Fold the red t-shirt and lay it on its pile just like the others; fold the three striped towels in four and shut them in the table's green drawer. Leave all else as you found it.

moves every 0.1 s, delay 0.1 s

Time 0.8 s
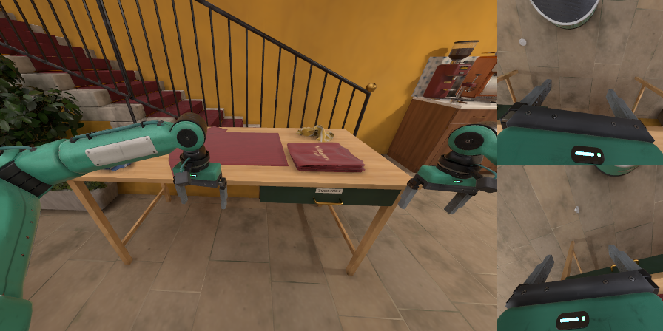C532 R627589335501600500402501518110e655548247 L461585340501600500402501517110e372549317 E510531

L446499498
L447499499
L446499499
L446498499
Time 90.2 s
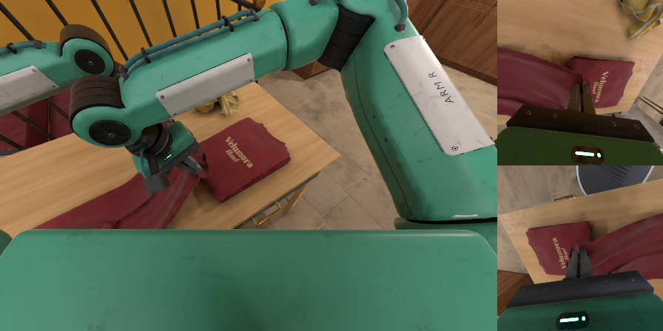C558 R467586303526595518422532447004e538522328 L438587347526595518578468553005e349547284 E500557

R515469511504500494500e508461484 L514470513504500495500
R518476514503500495500e513473489 L518476514503500496500
R520480515503500496500e515473488 L520479515503500496500
R521480515503500496500e515474488 L520480515503500496500
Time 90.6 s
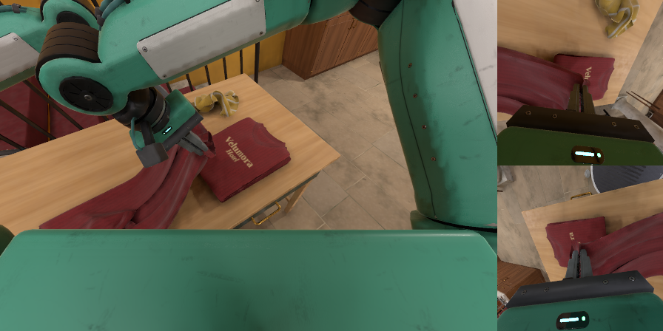C558 R475573310535591523425542449004e544502320 L445573354534591523575459551005e352543289 E500557

R520479513503500496500e516481491 L519479514503500496500
R519480513503500496500e515481489 L520479514503500496500
R519479514503500496500e514476485 L520480515504500496500
R519480513503500496500e513482488 L518481514504500496500
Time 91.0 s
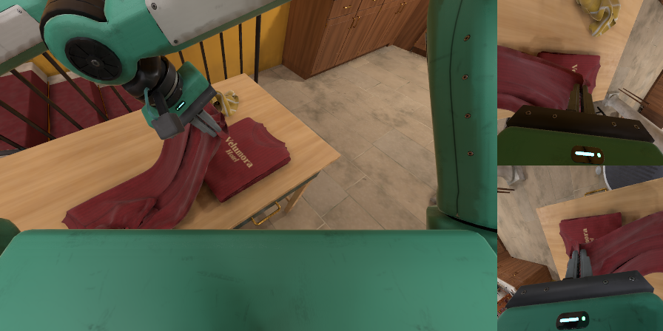C558 R483564316540588527427548451004e550492314 L453565361539588527573452549005e357540296 E500557

R512488507e509492495 L511487507502500497500
R505496502 L504495502
hold
hold
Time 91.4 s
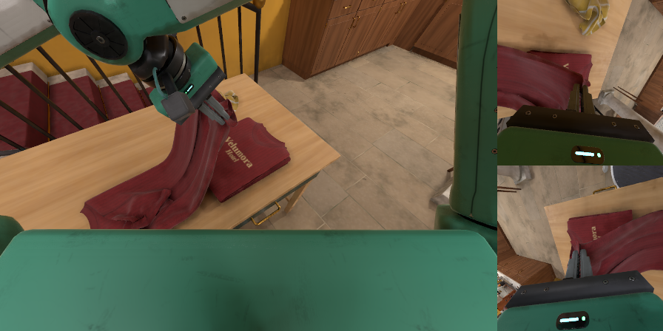C558 R486561318542586528428550452004e553490312 L456562363542587528571450549005e359539298 E500557

hold
hold
R501499499
hold
